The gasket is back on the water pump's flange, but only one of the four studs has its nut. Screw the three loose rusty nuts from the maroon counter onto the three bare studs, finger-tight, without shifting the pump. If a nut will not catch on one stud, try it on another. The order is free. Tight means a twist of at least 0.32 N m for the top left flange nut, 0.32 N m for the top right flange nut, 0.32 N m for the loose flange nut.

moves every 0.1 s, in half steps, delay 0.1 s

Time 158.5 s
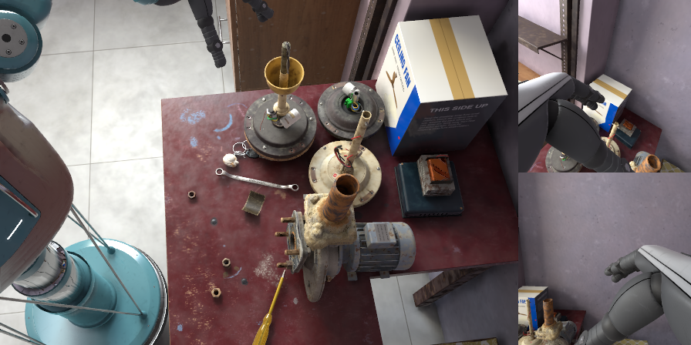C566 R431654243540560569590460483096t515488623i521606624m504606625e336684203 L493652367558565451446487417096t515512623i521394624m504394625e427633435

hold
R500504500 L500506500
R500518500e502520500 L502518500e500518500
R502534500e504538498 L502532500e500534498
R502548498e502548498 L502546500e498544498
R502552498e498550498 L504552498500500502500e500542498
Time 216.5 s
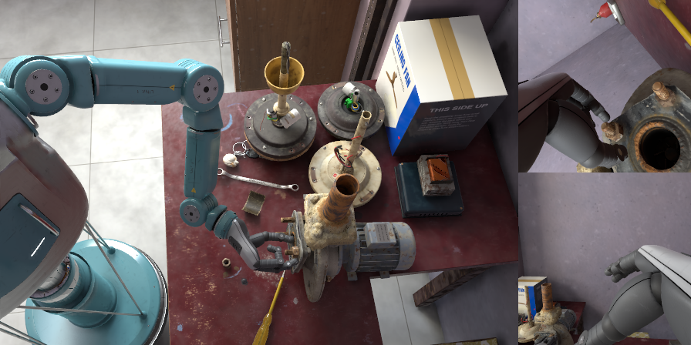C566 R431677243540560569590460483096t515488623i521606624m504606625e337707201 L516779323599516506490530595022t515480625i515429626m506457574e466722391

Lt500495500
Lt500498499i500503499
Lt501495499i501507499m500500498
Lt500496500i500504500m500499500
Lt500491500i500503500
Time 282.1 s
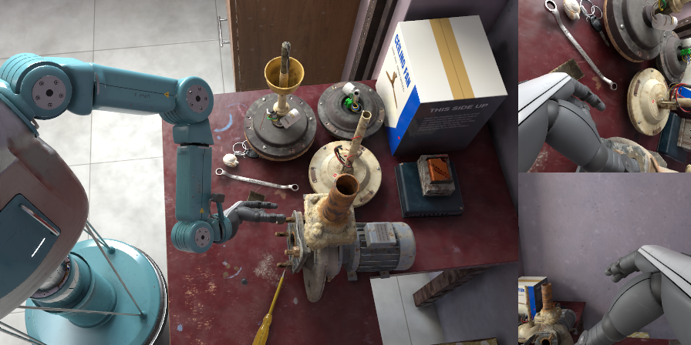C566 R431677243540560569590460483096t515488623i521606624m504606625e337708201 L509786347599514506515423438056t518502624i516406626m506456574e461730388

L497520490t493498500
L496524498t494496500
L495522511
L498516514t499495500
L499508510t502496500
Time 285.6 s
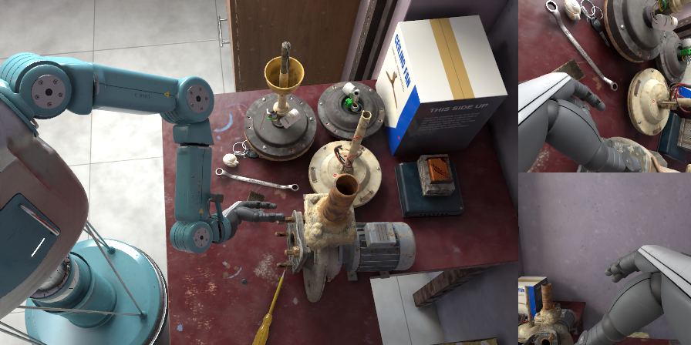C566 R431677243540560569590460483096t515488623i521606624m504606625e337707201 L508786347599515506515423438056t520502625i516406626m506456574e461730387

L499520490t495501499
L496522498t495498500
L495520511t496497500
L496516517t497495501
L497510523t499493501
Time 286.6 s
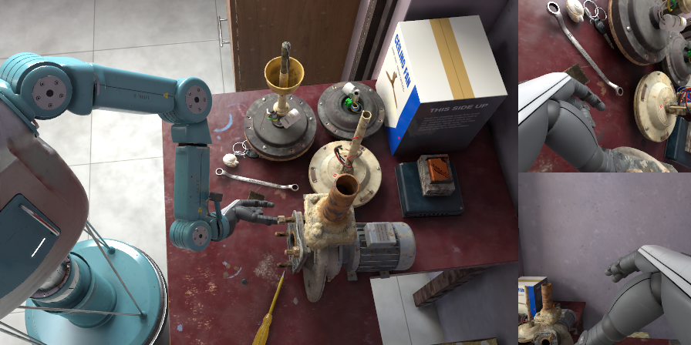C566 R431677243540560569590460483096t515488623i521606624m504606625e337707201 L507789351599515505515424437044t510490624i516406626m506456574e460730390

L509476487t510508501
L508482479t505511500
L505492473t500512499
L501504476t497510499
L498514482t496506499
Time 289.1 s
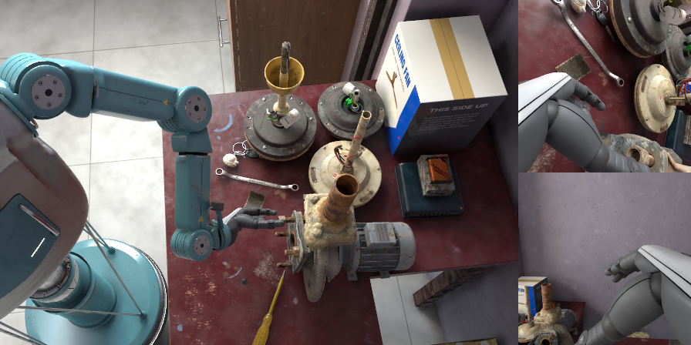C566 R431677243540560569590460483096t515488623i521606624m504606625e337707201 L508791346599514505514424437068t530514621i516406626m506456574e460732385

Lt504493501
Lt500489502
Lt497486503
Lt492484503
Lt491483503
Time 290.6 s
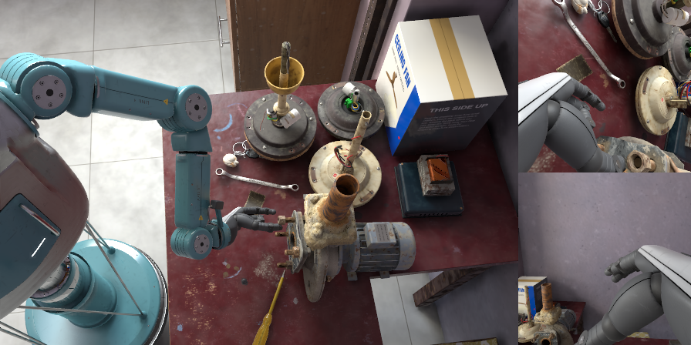C566 R431677243540560569590460483096t515488623i521606624m504606625e337707201 L508792348599515506515423438044t507490623i516406626m506456574e460732386

L501498522t508509502
L502488520t507508501
L504480514t506506500
L507472505t508508500
L507472493t508510499
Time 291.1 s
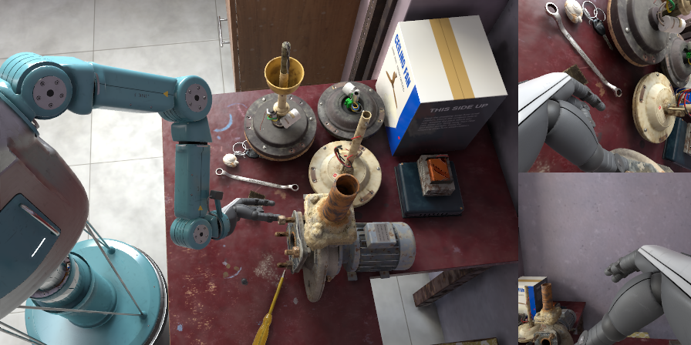C566 R431677243540560569590460483096t515488623i521606624m504606625e337707201 L508789352599515506515424437046t513492625i516406626m506456574e460730391

L508478481t506512499
L505486473t502514498
L501496472t498510498
L501506478t496502499
L500514484t496496501
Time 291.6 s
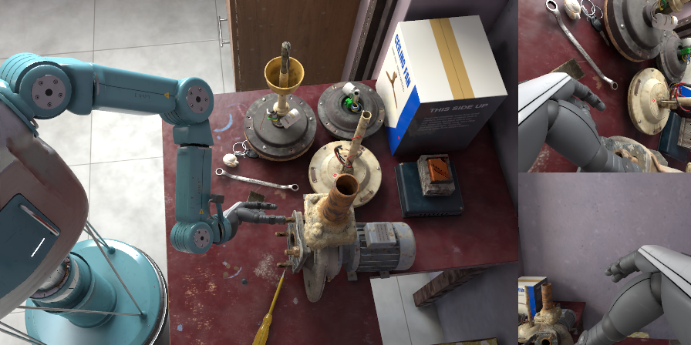C566 R431677243540560569590460483096t515488623i521606624m504606625e337707201 L509786347599515506515423438060t518506623i516406626m506456574e461730387

L497520490t497495501
L496524500t498496501
L495522511
L496518519t499494501
L497510525t501493501
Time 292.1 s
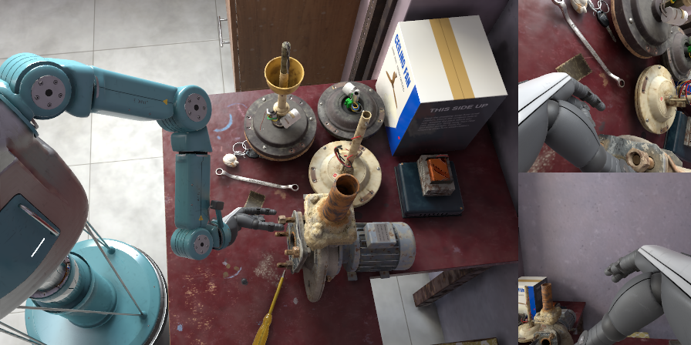C566 R431677243540560569590460483096t515488623i521606624m504606625e337707201 L508791347599515505515423438059t512505624i516406626m506456574e460732386

L499500528t503492501
L501488526t506493501
L504478520t509496501
L507472507t510501501
L507472495t509505500
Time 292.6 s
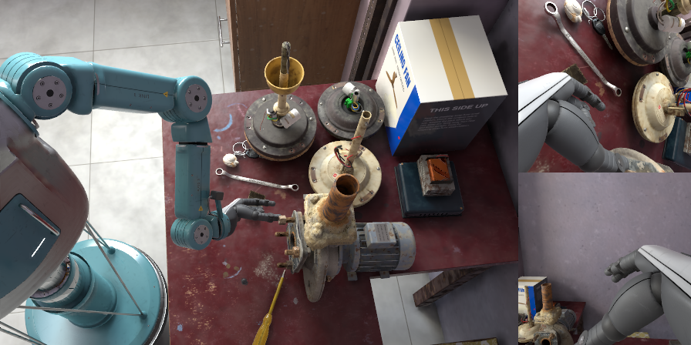C566 R431677243540560569590460483096t515488623i521606624m504606625e337707201 L508789352599515506515424437045t515491625i516406626m506456574e460730391

L506478483t505508500
L505486477t501510499
L503496473t498509499
L499506476t497506499
L498516482t496504499
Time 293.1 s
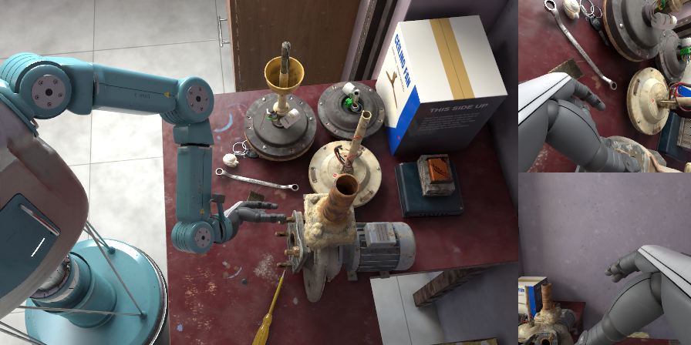C566 R431677243540560569590460483096t515488623i521606624m504606625e337707201 L509786347599515506515423438056t520502624i516406626m506456574e461730387

L497522490t496501500
L496522500t496498500
L495522511t496495501
L498518514t498494501
Lt501494501
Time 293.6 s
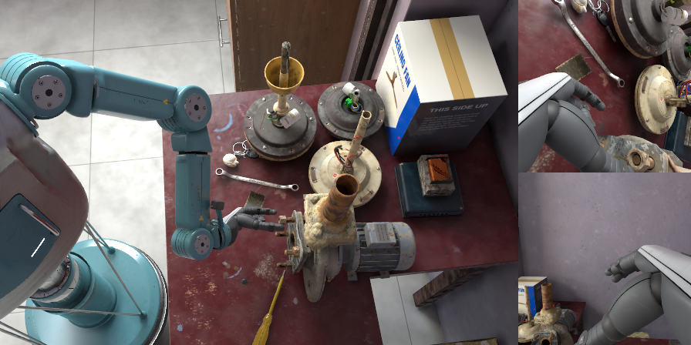C566 R431677243540560569590460483096t515488623i521606624m504606625e337707201 L508792346599515505515423438058t512504624i516406626m506456574e460732386

L499502506t503493501
L500500504
Lt504494501
Lt505496501
hold
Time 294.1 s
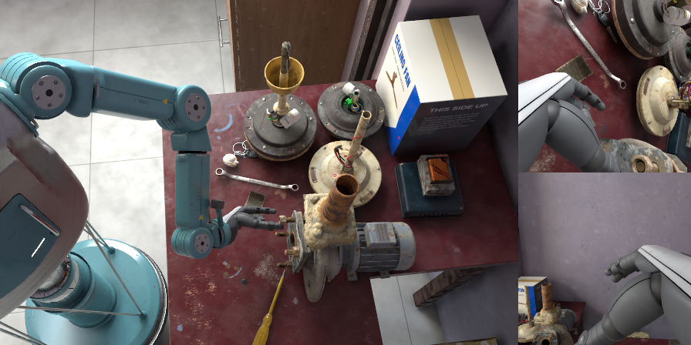C566 R431677243540560569590460483096t515488623i521606624m504606625e337707201 L508792347599515505515423437053t513499624i516406626m506456574e460733386

hold
L499498512t505498500
L501496522t505499500
L501490526t506500500
L505480522
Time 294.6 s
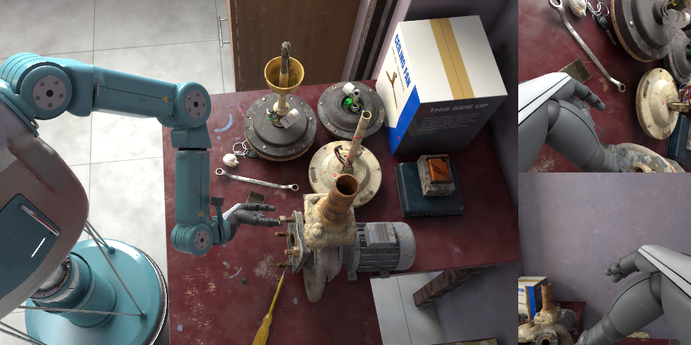C566 R431677243540560569590460483096t515488623i521606624m504606625e337707201 L508792350599515505515424437048t512494625i516406626m506456574e460731389

L505474509t508505500
L506474497t505507500
L506478485t502508500
L504484479t498507499
L501494478t496502500
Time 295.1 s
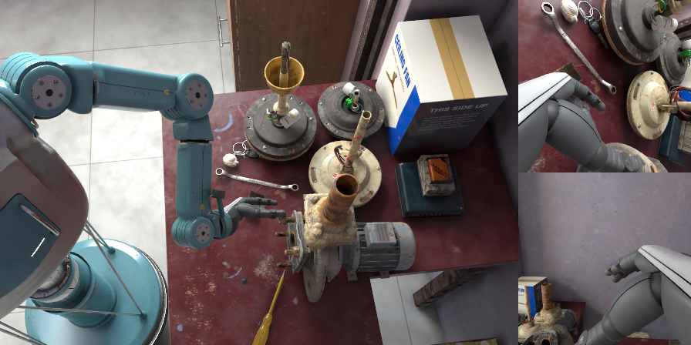C566 R431677243540560569590460483096t515488623i521606624m504606625e337707201 L509786350599515506515423438054t521501625i516406626m506456574e461729390

L501502476t494501500
L500512480t496499500
L497520488t497498500
L496524498
L497524508t499497500
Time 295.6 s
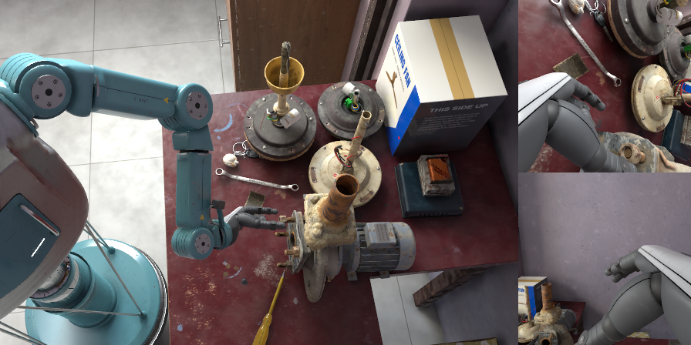C566 R431677243540560569590460483096t515488623i521606624m504606625e337707201 L509789345599514506515423438057t515503624i516406626m506456574e460732385

L496520517t499496500
L497514523t500494500
L499502526t502494501
L501492526t505494501
L502482520t507496501
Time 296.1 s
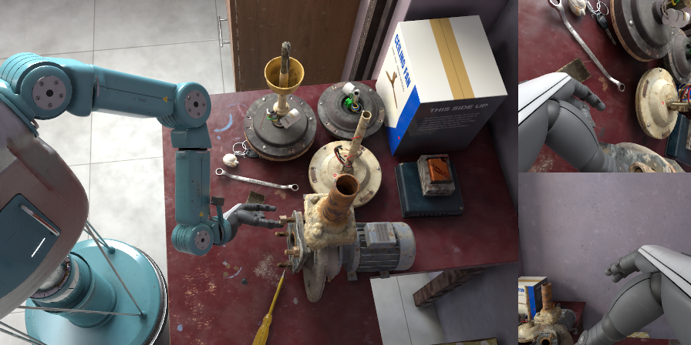C566 R431677243540560569590460483096t515488623i521606624m504606625e337707201 L508792350599515505515424437051t508497624i516406626m506456574e460731388

L506474513t510500501
L506472501t510505501
L507474487t507508500
L505482477t503510499
L505492473t499510499
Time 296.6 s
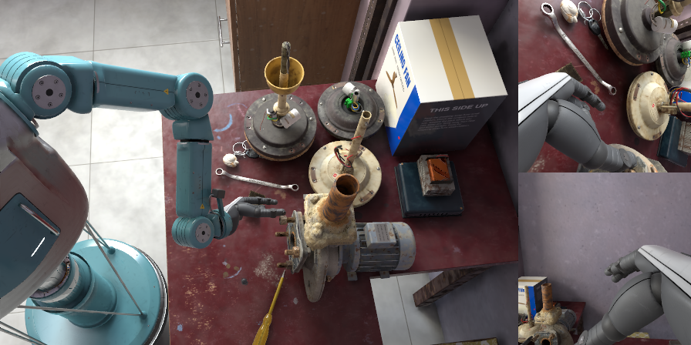C566 R431677243540560569590460483096t515488623i521606624m504606625e337707201 L509786350599514506515423438050t521496625i516406626m506456574e461729390

L501504476t497508499
L500512480t496505499
L497520488t496502499
L496522497t497498500
L497522508t498496501
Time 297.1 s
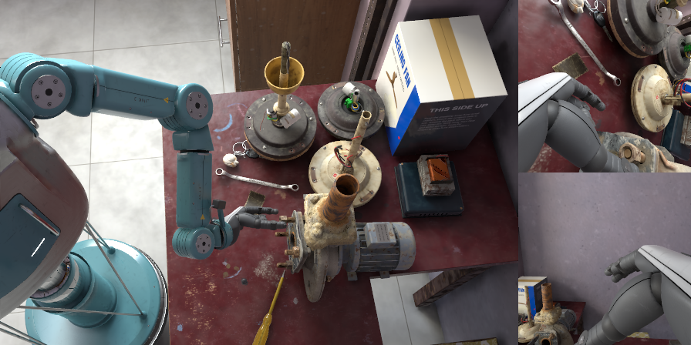C566 R431677243540560569590460483096t515488623i521606624m504606625e337707201 L509789345599514506515423438059t517506623i516406626m506456574e460732385

L496520517t498494501
L497514523t499493501
L499504528t501491502
L501492526t504491502
L503482522t507493502
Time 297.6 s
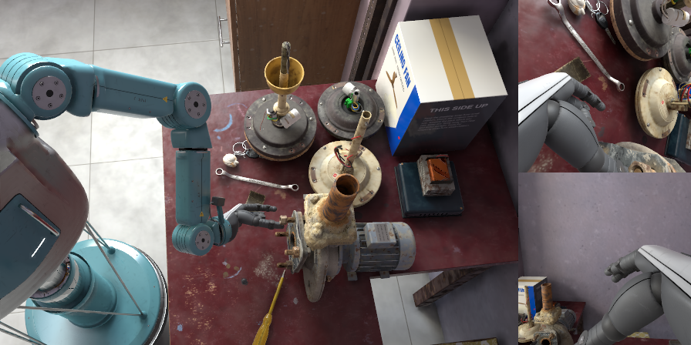C566 R431677243540560569590460483096t515488623i521606624m504606625e337708201 L508792350599515505515424437052t507498624i516406626m506456574e460731388

L506474513t511497501
L506472503t512503500
L507476489t509507499
L506482479t504510499
L505490473t501512499
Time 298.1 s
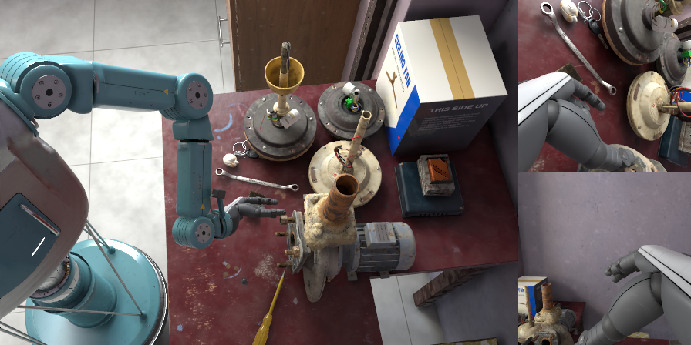C566 R431677243540560569590460483096t515488623i521606624m504606625e337707201 L510786350599514506515423438047t522494625i516406626m506456574e461729390

L501502472t497510499
L500512480t496506499
L499520488t495502500
L496524498t495499500
L495522507t496497500
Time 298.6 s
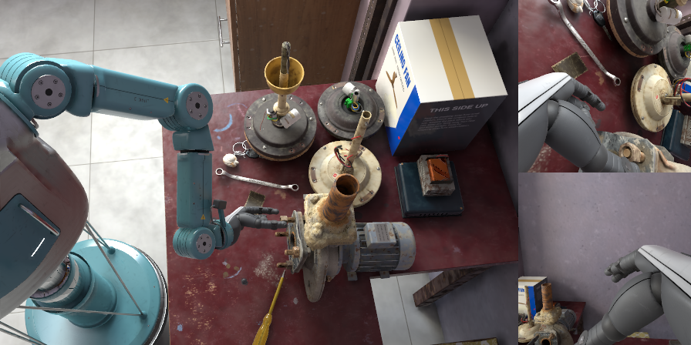C566 R431677243540560569590460483096t515488623i521606624m504606625e337707201 L510789346599514506515423438060t517506624i516406626m506456574e460732385

L496520515
L497514525t498493501
L499502528t501494501
L501492526t504494501
L503482522t507495501
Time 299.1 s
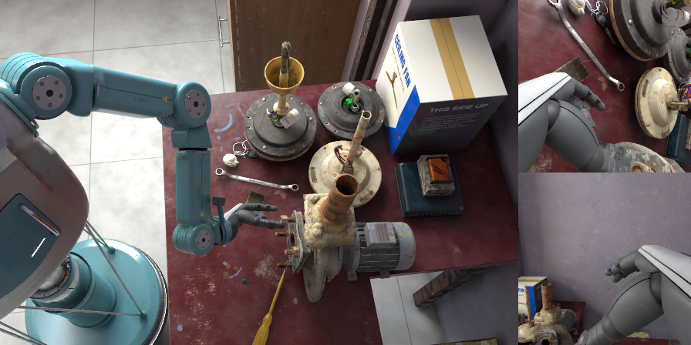C566 R431677243540560569590460483096t515488623i521606624m504606625e337708201 L509792350599515505515424437053t507499624i516406626m506456574e460731388

L506474513t510498501
L508470501t512503501
L507472489t510508500
L507480477t506511500
L505490473t501512499
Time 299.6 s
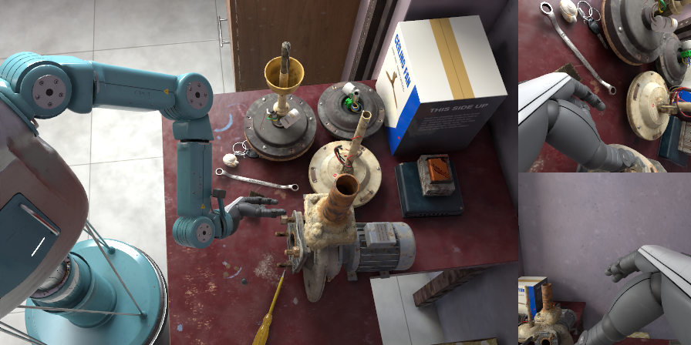C566 R431677243540560569590460483096t515488623i521606624m504606625e337707201 L510786350599515506515423438049t522495625i516406626m506456574e461729390

L501502476t497509499
L500512482t495503500
L499520488t495499500
L496524497t495497500
L495522507t497496500
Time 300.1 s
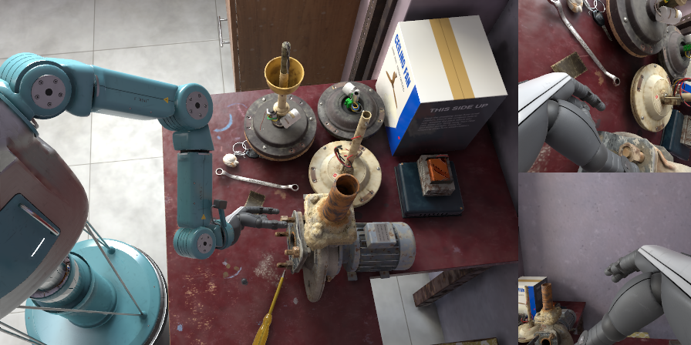C566 R431677243540560569590460483096t515488623i521606624m504606625e337707201 L510789345599514506515423438059t517505624i516406626m506456574e460732385

L496520515
L498514514t499493501
Lt501492501
Lt503493501
Lt504494501
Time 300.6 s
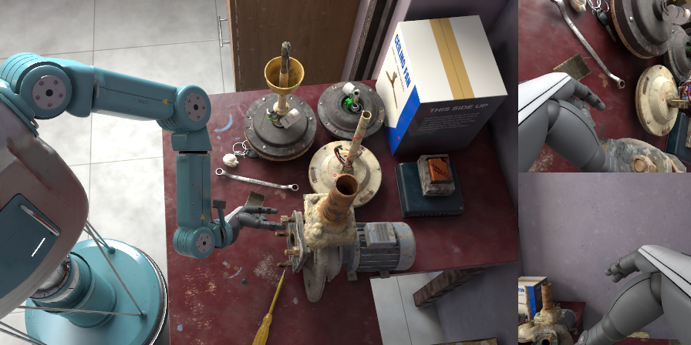C566 R431677243540560569590460483096t515488623i521606624m504606625e337707201 L509792347599515505515423437054t512500624i516406626m506456574e460733386

hold
L500498504t505497501
L502498514t505500500
L502496520t505502500
L503488522t507503500
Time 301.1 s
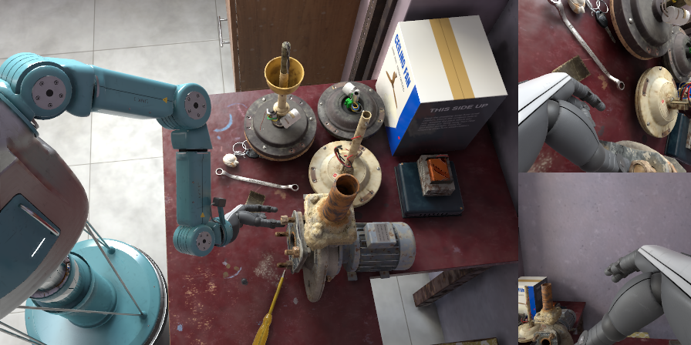C566 R431677243540560569590460483096t515488623i521606624m504606625e337707201 L509792349599515505515424437049t511495624i516406626m506456574e460732388

L504480520t509504500
L507474509t510507500
L508474497t507509499
L506478483t503510499
L503484477t499508499
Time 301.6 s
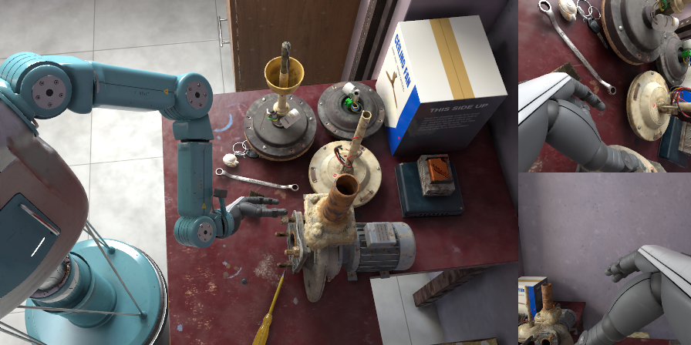C566 R431677243540560569590460483096t515488623i521606624m504606625e337707201 L510787351599515505515423438054t521500624i516406626m506456574e461729390

L501494476t496501500
L501506478t495498500
L500514482t495497500
L497520490
L496524498
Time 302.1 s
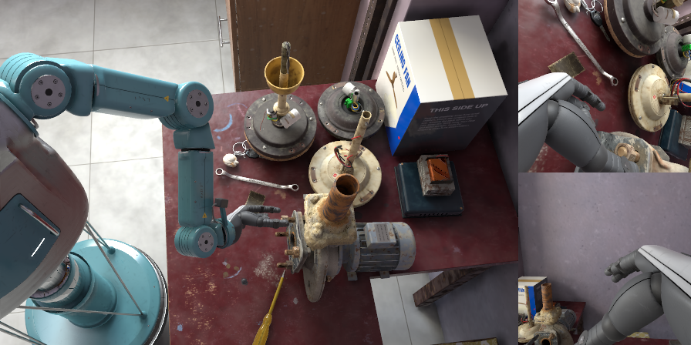C566 R431677243540560569590460483096t515488623i521606624m504606625e337707201 L510788345599515506515423438056t516502624i516406626m506456574e461731386

L497524508t499497501
L496518519
L497510525t501494501
L499500528t503493501
L501490526
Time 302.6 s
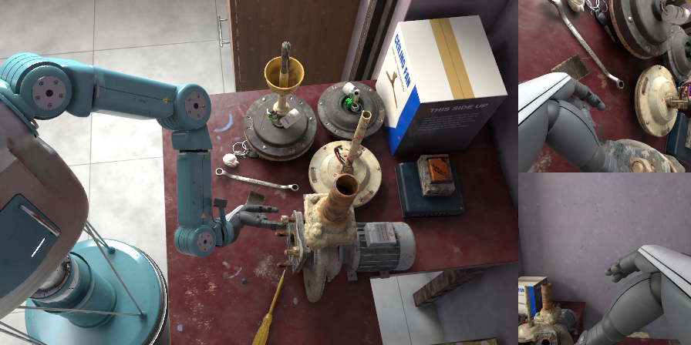C566 R431677243540560569590460483096t515488623i521606624m504606625e337708201 L509792349599515505515423437054t509500624i516406626m506456574e460732387

L504480520t508496501
L505472509t510500501
L508472497t510505500
L506476485t506508500
L505484477t502511499
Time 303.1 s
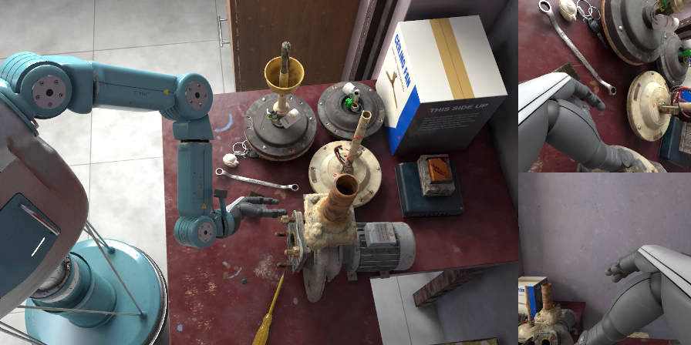C566 R431677243540560569590460483096t515488623i521606624m504606625e337707201 L510787351599515506515423438046t521493625i516406626m506456574e461729390

L503494473t498511499
L501506476t496507499
L500514482t496504499
L497520490t496501499
L496522498t497499500
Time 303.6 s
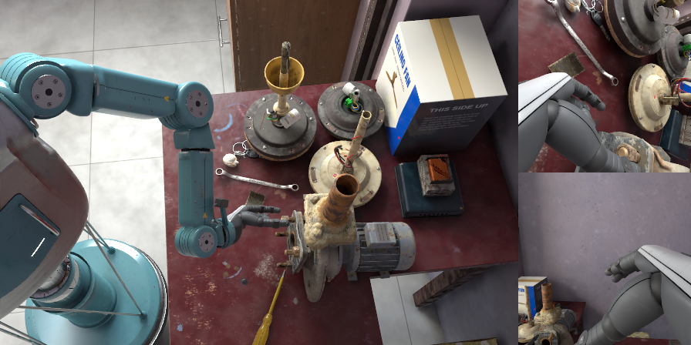C566 R431677243540560569590460483096t515488623i521606624m504606625e337707201 L511788346599515506515423438058t517505624i516406626m506456574e461731386

L497522508t497497501
L496520519t497494501
L497512525t499492501
L499502528t502490502
L501490526t505491502
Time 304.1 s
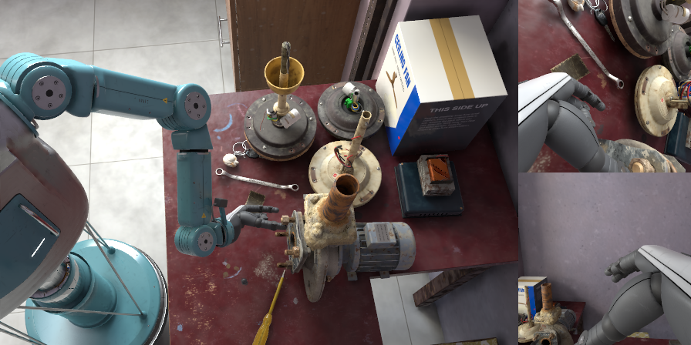C566 R431677243540560569590460483096t515488623i521606624m504606625e337708201 L510792349599515505515423437056t509502624i516406626m506456574e460732387

L504480520t508494501
L507472509t510499501
L508470499t510504500
L506476485t506508500
L505484477t502510499
